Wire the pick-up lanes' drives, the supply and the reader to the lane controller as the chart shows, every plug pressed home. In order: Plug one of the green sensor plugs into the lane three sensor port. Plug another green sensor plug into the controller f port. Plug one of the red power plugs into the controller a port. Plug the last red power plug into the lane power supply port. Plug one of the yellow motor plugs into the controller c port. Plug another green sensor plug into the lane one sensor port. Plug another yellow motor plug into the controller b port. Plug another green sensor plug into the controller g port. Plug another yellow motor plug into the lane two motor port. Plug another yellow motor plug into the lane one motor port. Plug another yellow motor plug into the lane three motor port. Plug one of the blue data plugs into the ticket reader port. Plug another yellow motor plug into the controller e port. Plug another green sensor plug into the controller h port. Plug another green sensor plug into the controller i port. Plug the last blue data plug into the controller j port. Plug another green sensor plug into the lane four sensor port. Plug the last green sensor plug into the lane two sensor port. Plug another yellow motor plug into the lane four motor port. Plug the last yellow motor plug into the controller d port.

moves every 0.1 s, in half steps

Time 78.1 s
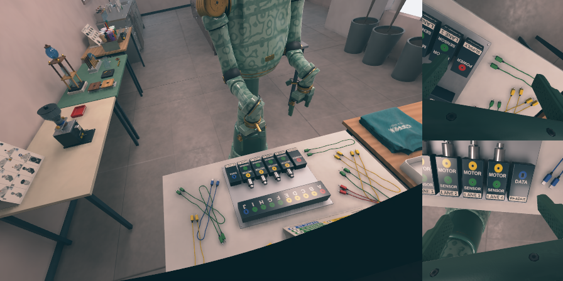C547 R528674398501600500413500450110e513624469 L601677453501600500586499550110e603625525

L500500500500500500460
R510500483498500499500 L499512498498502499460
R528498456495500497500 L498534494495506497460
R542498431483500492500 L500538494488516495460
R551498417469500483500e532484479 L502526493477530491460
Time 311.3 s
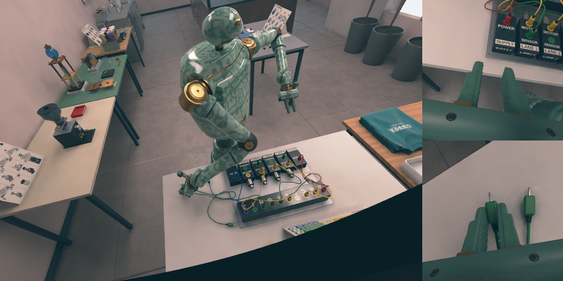C547 R428739377437577509515500599014e524665395 L602697474513564424401501484026e588620575

R556404471496482462500
R570414461496478453500
R579426455500476451500
R585442453502476452500
R589458454503476450500
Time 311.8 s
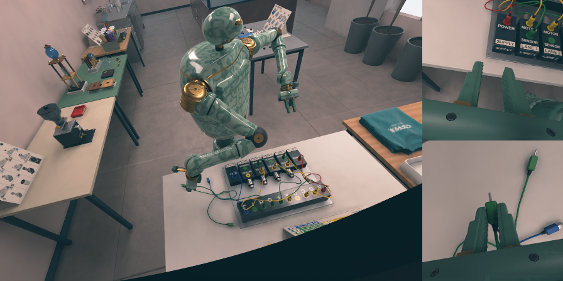C547 R448717367473596498494500600014e531649385 L602697474513564424401501484026e588620575

R593472451505476449500
R593484451508476450500
R593492451512476449500e483452444
R593496453514476451500
R597498450514474451500
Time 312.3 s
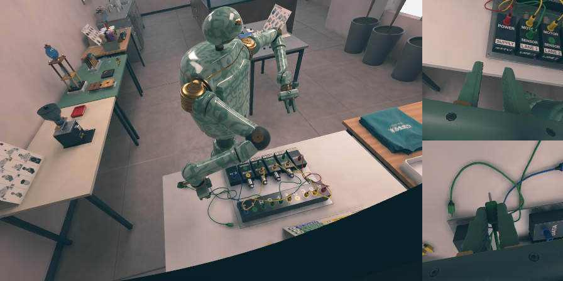C547 R471713355514599504474500597014e528634370 L602697474513564424401501484026e588620575

R598498450516474450500
R600498449519476454500
R604498446521476455500
R604498446522478459500
R603504450521480461500
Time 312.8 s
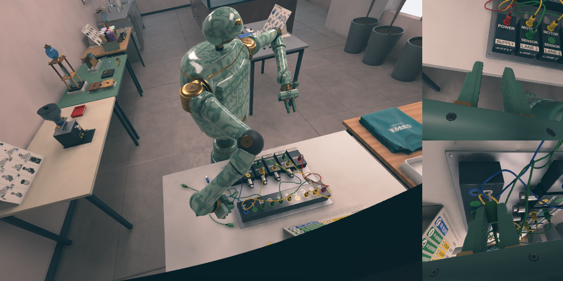C547 R501713340553579531450499587014e519626357 L602697474513564424401501484026e588620575

R587520467515484471500
R562530486510490481500
R534522495
R510508499501500498500
R502500499
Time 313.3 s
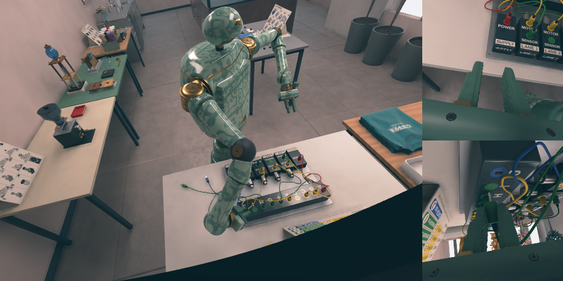C547 R516718335561567542442500582014e513631354 L602697474513564424401501484026e588620575

hold
R502500501
R515502511
R528504522501500498500
R536504526e529510525
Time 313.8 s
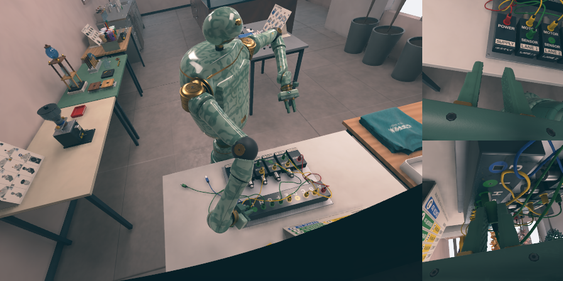C547 R520719338562566543443500582014e515631355 L602697474513564424401501484026e588620575

R536508526501500498500e531516531
R530516521e521518524
R521522515e511522518
R511524510499500498500e504526514
R503520503e499526511
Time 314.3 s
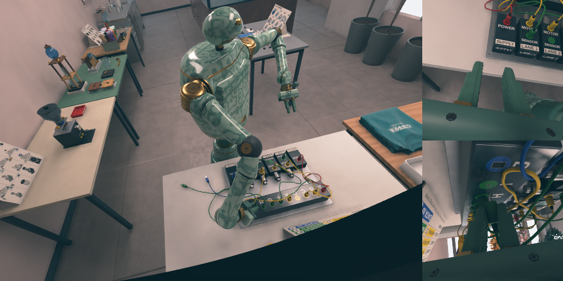C547 R526724342562565543442501582014e520636361 L602697474513564424401501484026e588620575

R500512500
hold
hold
hold
R498502501
R498506501
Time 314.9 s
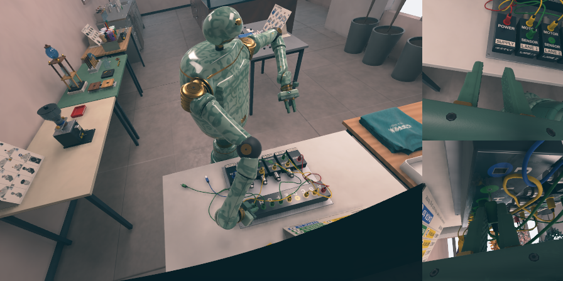C547 R526725342562565543442501582014e520638362 L602697474513564424401501484026e588620575

R498508501
R498508501
R498510501e500516506
R500510500e501518510
R500512500e497516505
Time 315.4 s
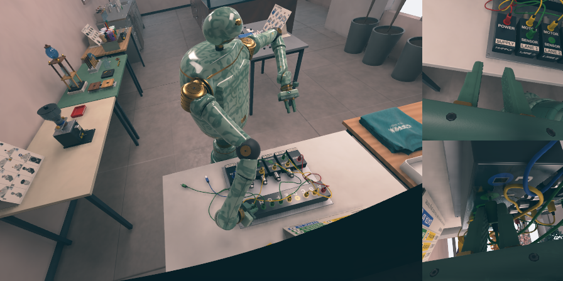C547 R526728343562565543442501582014e519642363 L602697474513564424401501484026e588620575

R500512500e497512503
R500512500
R500512500
R500514500
R500512500
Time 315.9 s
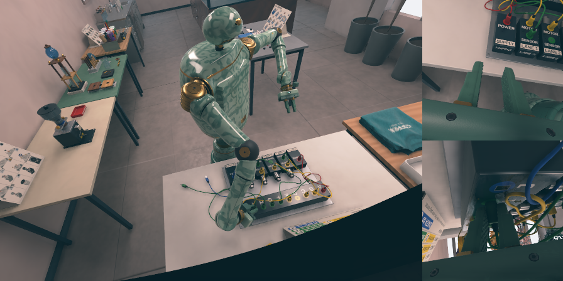C547 R526730343563565544442501582014e518644363 L602697474513564424401501484026e588620575

R500514500
R500516500
R499502498
hold
R500502500
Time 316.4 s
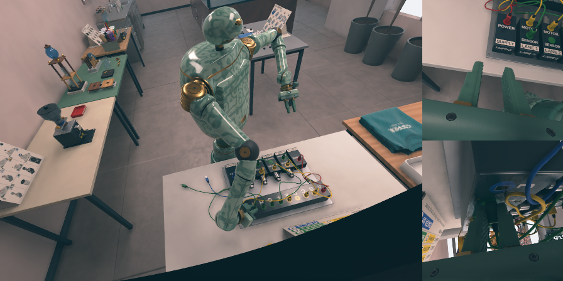C547 R526730342562565544442500582014e518643363 L602697474513564424401501484026e588620575

hold
hold
R500502500500500500500
R500500500
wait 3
R500500500500500500514
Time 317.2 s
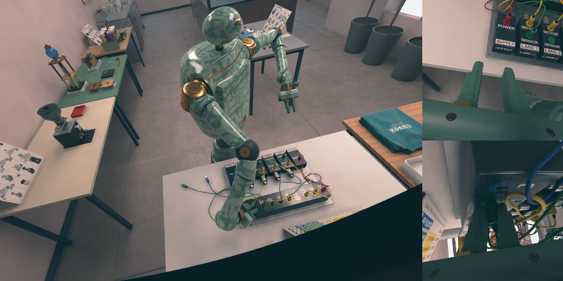C547 R526730343562565543442501582019e518643363 L602697474513564424401501484026e588620575

R500500500500500500512
hold
hold
R495496497
R480478489
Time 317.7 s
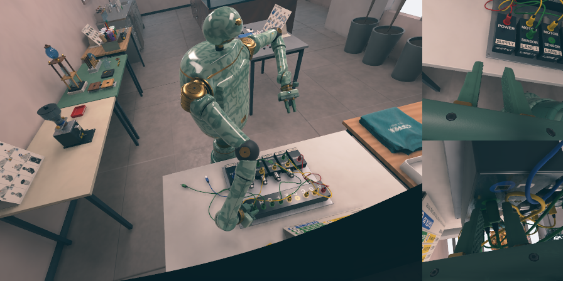C547 R525729342562565543442501582026e518643363 L602697474513564424401501484026e588620575

R468460479
R466444482
R469436492502500501500
R468442502
R469456508
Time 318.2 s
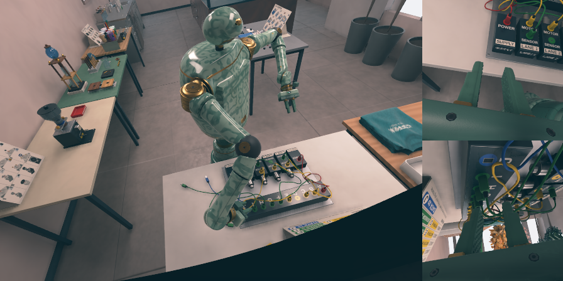C547 R516714340562565543443500582026e518633358 L602697474513564424401501484026e588620575

R481478507
hold
hold
R500500500500500500500
B500500498
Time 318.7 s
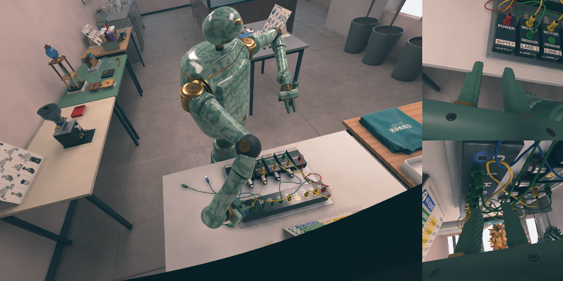C547 R515712340562565544443500582026e518631358 L602697474513564424401501484026e588620575

B499498493
B499497485
B498496478
B497494470
B497492463
